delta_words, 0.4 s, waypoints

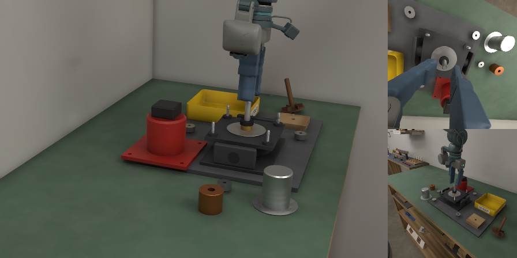R 118 348 1100, -4 99 -13, -32 -13 -94, 34. Camera 488, 1 36 93, 100 -4 0

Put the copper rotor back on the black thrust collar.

R left 10 up 38 near 32 tipaway 0 open 21
